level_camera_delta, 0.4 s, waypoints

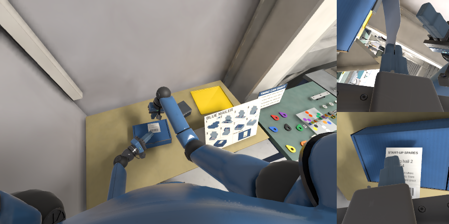R -101 711 444, -34 94 -3, 91 34 24, 0. L -110 739 334, 64 8 76, -20 -94 27, 0. Base. Head -6 56. Camera 1759, 0 83 56, 100 0 0

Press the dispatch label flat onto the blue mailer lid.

R499523495498500499500 L500517499496495497500 B500500500 E501500
